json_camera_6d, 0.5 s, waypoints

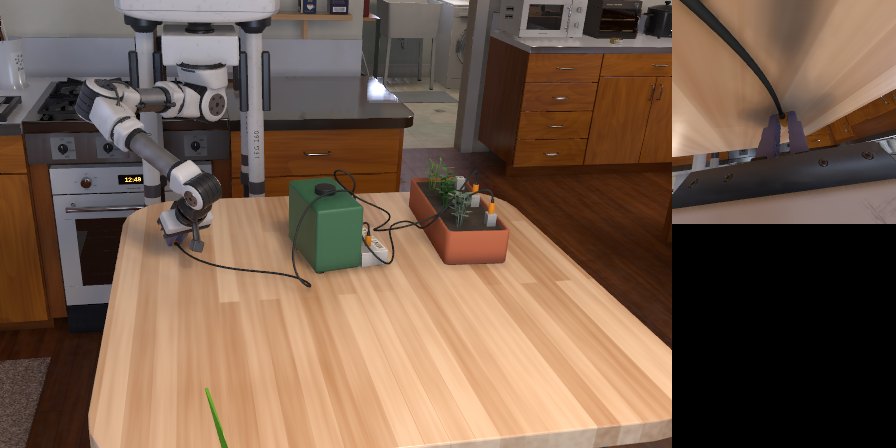R -380 36 1681, -44 47 77, -78 22 -58, 12. Base. Camera 737, 4 -92 -40
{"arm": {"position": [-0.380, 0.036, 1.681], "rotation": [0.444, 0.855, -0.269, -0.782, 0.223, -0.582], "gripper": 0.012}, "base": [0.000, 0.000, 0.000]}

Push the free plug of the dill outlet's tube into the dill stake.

{"arm": {"position": [-0.361, 0.004, 1.653], "rotation": [0.445, 0.853, -0.272, -0.782, 0.223, -0.582], "gripper": 0.000}, "base": [0.000, 0.000, 0.000]}
